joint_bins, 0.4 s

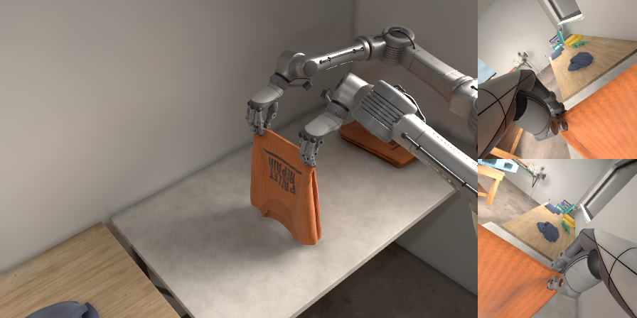R joints 86 71 -75 93 113 -41 -15, 745 -249 355, 15 18 -97, 62 75 23, 4, tips 16 36 135, 26 55 136, 6 57 137, -11 53 132. L joints 126 11 -99 94 96 -102 147, 582 -112 354, 15 18 -97, -63 -74 -23, 2, tips 16 -35 135, 26 -52 135, 9 -55 137, -11 -52 132. Torso joints 745. Base. Camera 468 993 1195, 22 -77 -60, -97 -22 -8

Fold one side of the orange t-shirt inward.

131 123 132 116 123 135 137 0 128 128 128 128 128 128 128 128 128 128 128 128 130 133 121 121 110 129 105 0 128 128 128 128 128 128 128 128 128 128 128 128 128 128 128 128
